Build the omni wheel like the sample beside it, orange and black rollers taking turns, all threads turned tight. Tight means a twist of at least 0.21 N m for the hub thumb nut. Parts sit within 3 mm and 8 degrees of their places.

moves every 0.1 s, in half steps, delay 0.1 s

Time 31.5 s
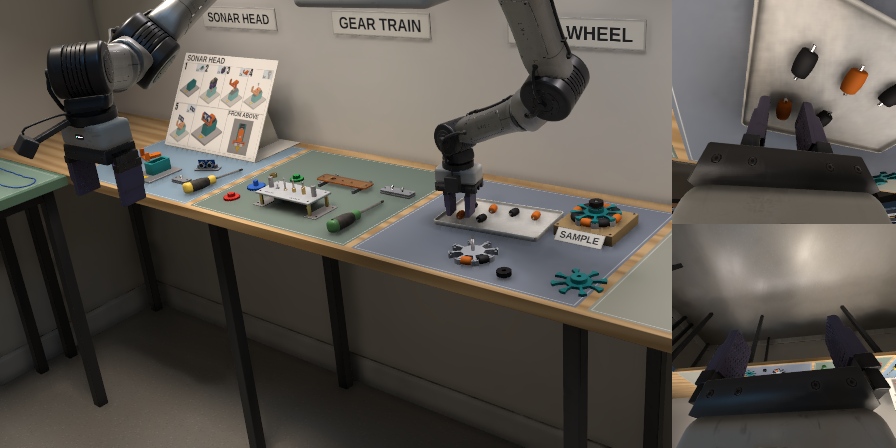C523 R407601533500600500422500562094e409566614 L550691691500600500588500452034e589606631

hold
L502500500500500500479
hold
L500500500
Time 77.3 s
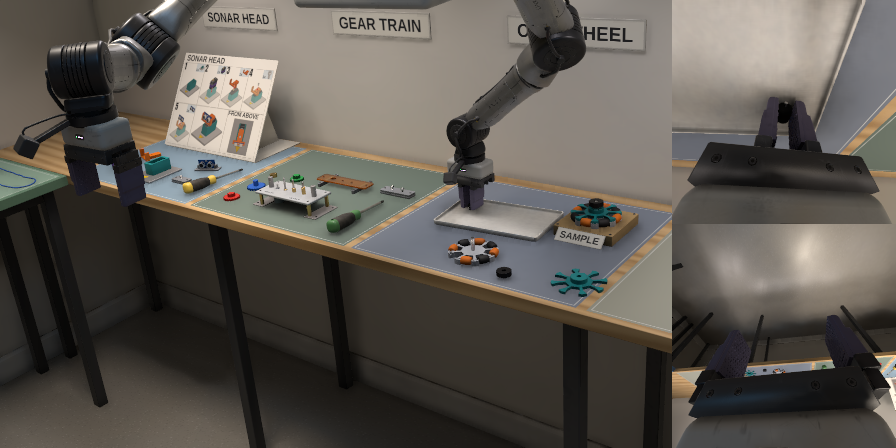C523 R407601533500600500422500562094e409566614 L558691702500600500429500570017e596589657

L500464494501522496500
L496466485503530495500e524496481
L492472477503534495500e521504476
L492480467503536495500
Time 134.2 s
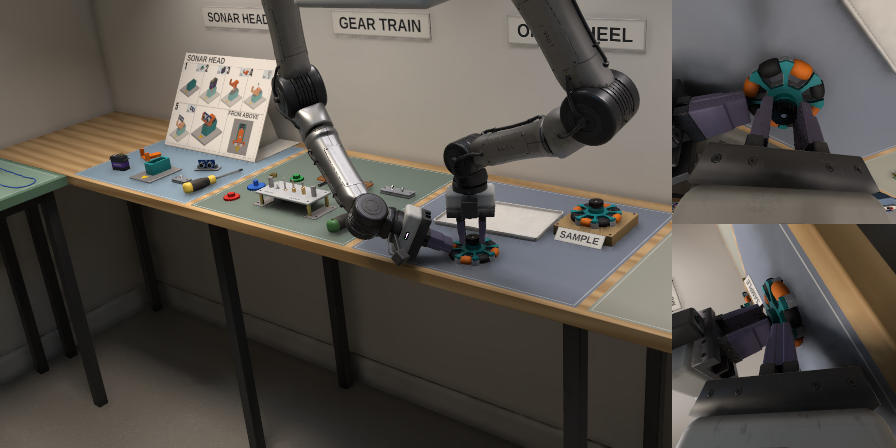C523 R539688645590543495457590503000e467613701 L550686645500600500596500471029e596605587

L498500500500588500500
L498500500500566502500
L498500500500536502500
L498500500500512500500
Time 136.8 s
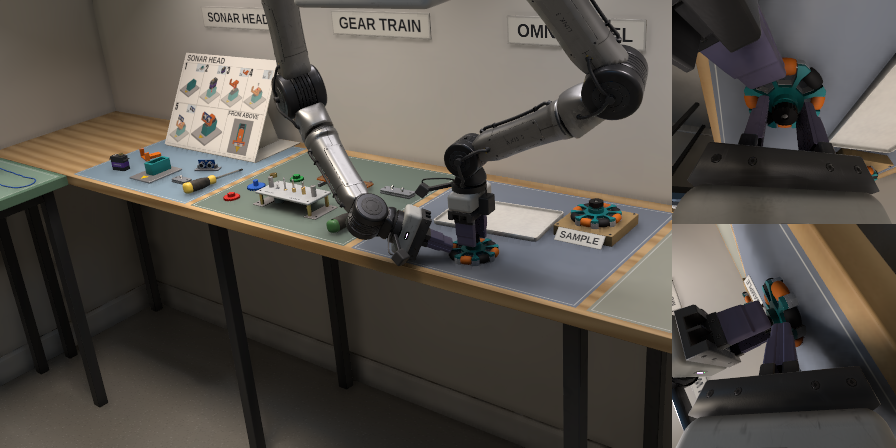C523 R539688645590543494457590503000e467613701 L550686645500600500550500586037e609600605

L500500500500396500500
L498500500500396500500
L500500498500396500500
L500500500500398500500e506476571
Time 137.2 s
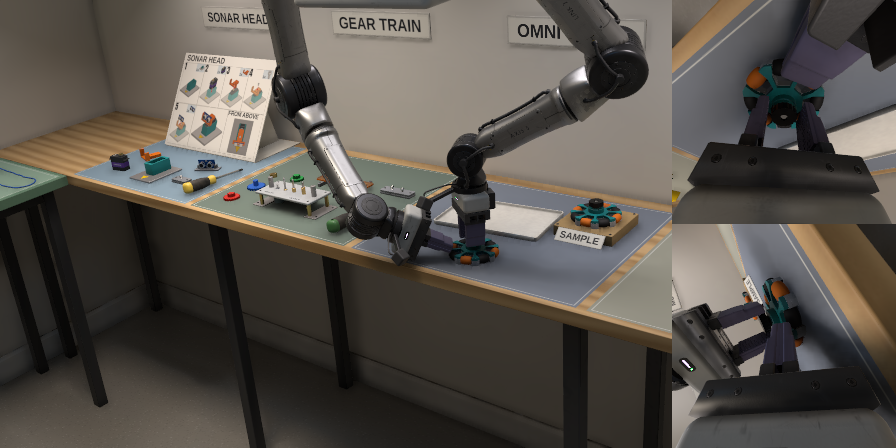C523 R539688645590543494457590503000e467613701 L550686645500600500467500594037e614593624

L500500500500408500500
L500500500498426500500
L500500500498452500500
L500500500500478500500
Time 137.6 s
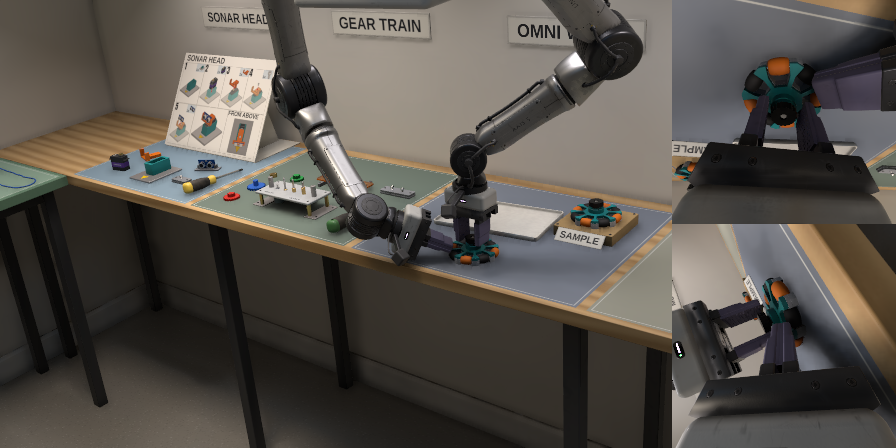C523 R539688645590543494457590503000e467613701 L550686645500600500422500563037e613589636

hold
hold
L500500500500502500480
hold
hold
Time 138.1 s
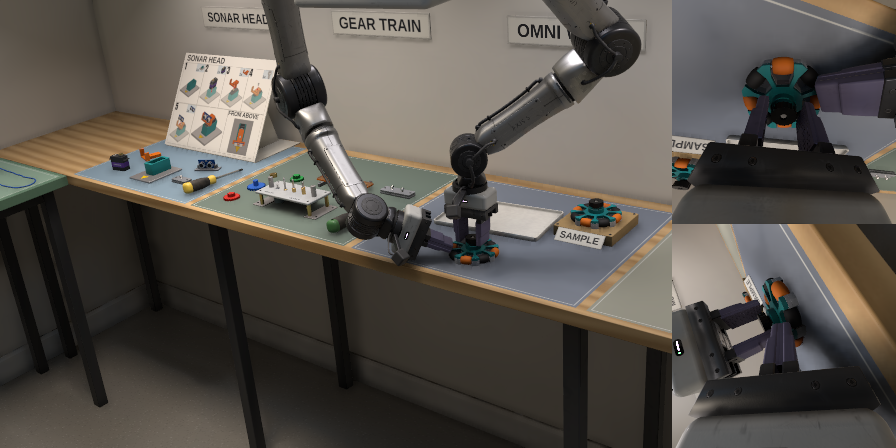C523 R539688645590543494457590503000e467613701 L550686645500600500421500561037e613589636

hold
hold
hold
L500500500500508500500
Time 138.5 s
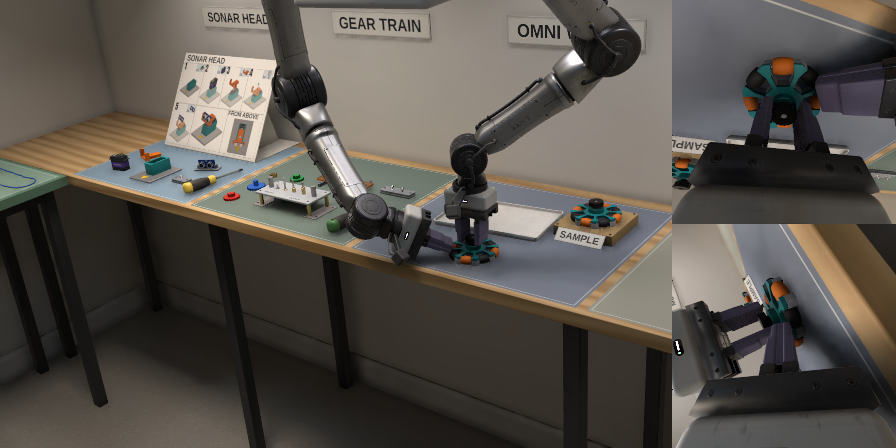C523 R539688645590543494457590503000e467613701 L550686645500600500421500561029e613589636

L500500500500522500500
L498500500500544500500
L498500500500568500500e502522442
L498500500500586500500
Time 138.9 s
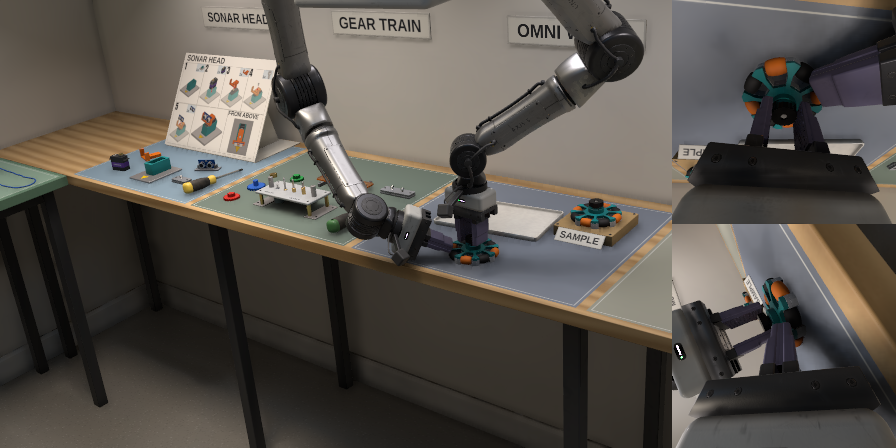C523 R539688645590543495457590503000e467613701 L550686645500600500443500582029e614592629

L498500500500598500500
L498500500500604500500
L498500500500608500500
L498500500500608500500
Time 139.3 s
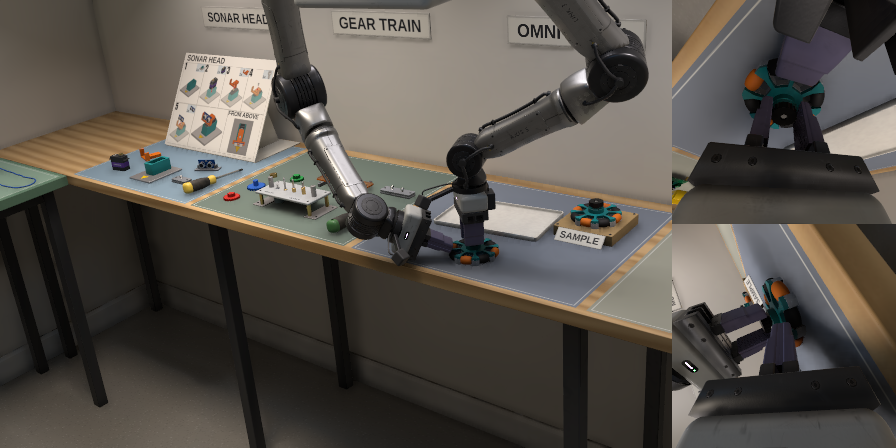C523 R539688645590543494457590503000e467613701 L550686645500600500505500600029e613596617

L500500500500608500500e473522428
L500500500500608502500
L498500499500608502500
L498500499500608500500
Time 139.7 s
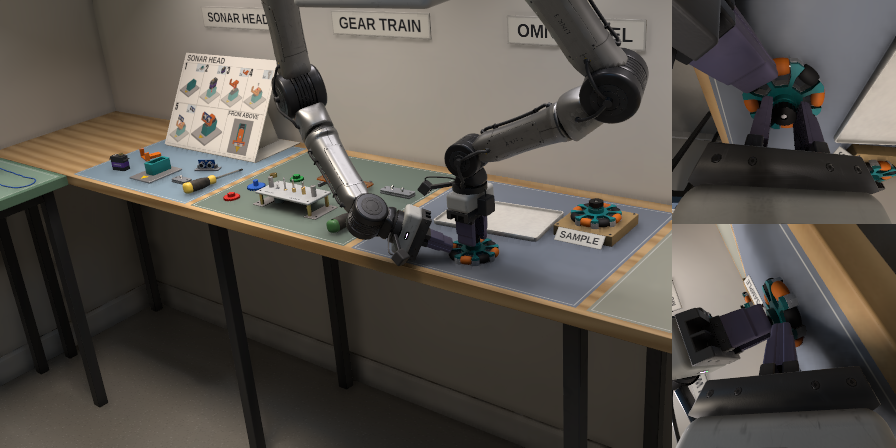C523 R539688645590543494457590503000e467613701 L550686645500600500581500558029e606601600

L498500499500610500500
L498500499500612502500
L498500500500612502500
L500500500500588500500
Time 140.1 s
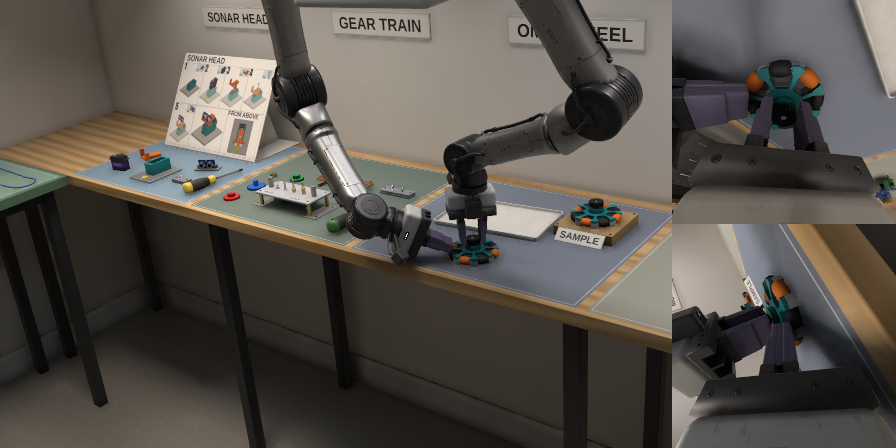C523 R539688646590543494457590503000e467613701 L550686644500600500598500482029e598605588

L499500504500546500500
hold
R500508498499500502500
hold
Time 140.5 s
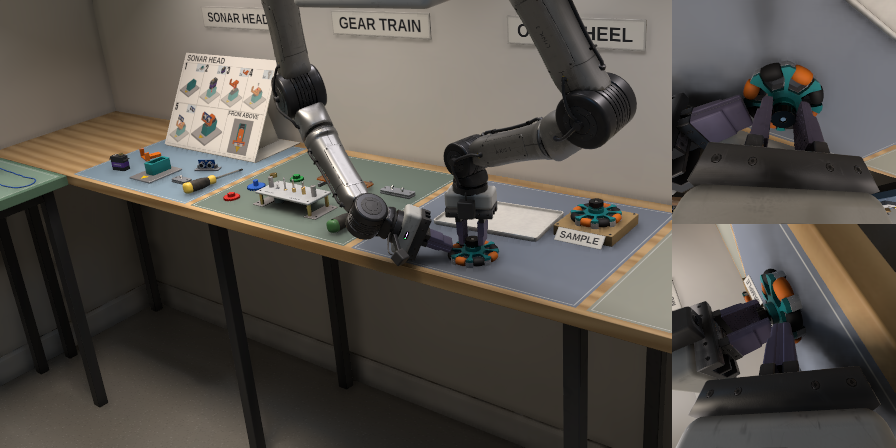C523 R539688646590543494457590503000e467613701 L550686644500600499593499463029e595605586

hold
L498500507502502500510
L498500507502502500508
hold
L499500502
R500504498 L500494498
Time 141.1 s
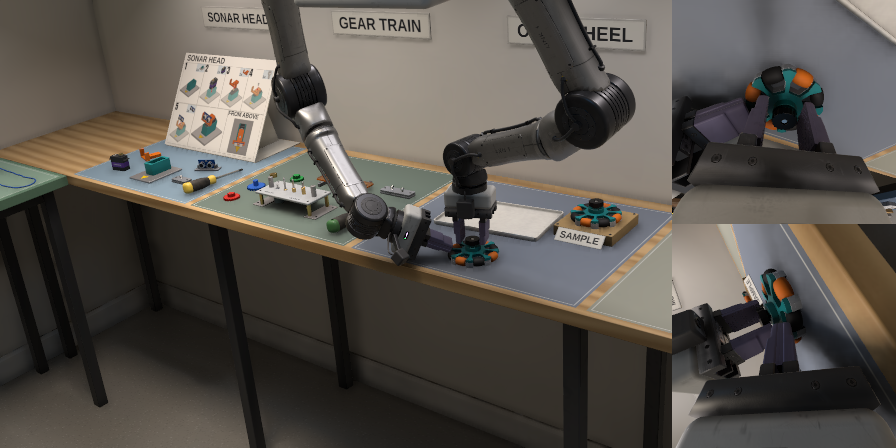C523 R539688646590543494457590503000e467613701 L550686645500600500592500462039e595606586

R500496498 L500484498
R494482500 L500472500500500500518
R482468501 L500458500e509494487
R466462505500500500540 L500442502e512490484
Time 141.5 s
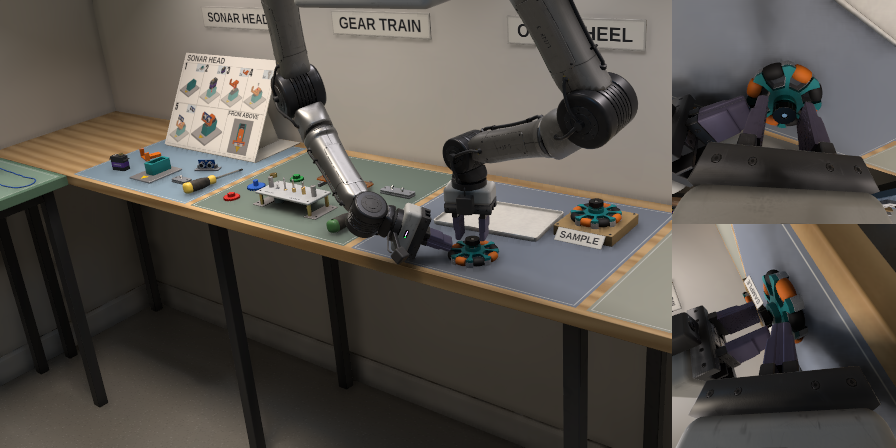C523 R538686645590544494456590503000e466613702 L550683645500600500592500462037e596605586

R453462504500500500540 L498428500
R439462503500500500540 L500422500
R425460505500500500540 L500424500
R420462504500500500540 L498440500
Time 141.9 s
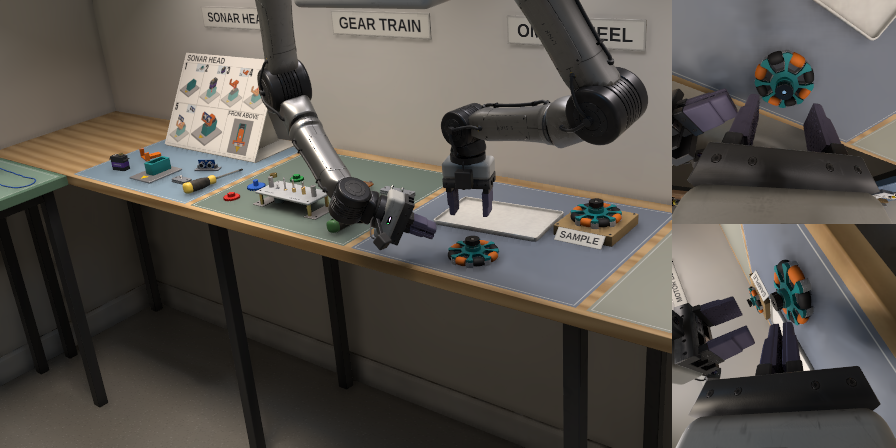C523 R527677646590544494456590503012e454609710 L550666645500600500592500462057e600602583

R429470504 L500460500
R447478503 L500478500
R466486503
R482494501
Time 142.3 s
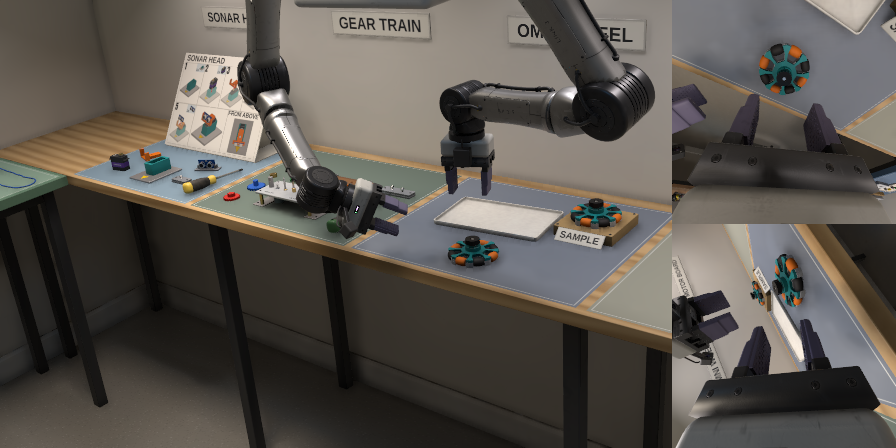C523 R514671647589544494456590503044e447607714 L550659645500600500592500462057e601601583

R494498500
hold
hold
hold
